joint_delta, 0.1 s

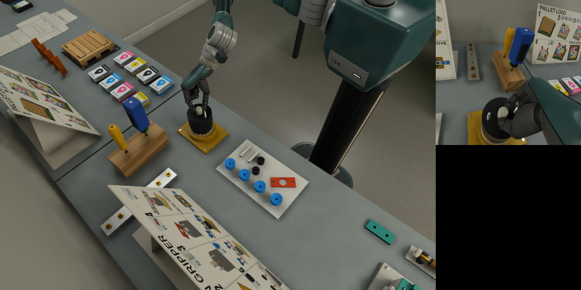R joints 92 78 -99 132 -131 61 -83, 485 -211 130, 15 35 -92, 91 -41 -1, 7, tips 16 30 125, 16 60 126, 6 44 65, -10 42 57, -22 41 52. Torso joints 638. Base. Camera 731 334 765, -28 -50 -82, -83 56 -6

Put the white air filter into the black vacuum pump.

R507499500482541475381493t501507498i501492497m500500500r500500500l500500500 B500500500
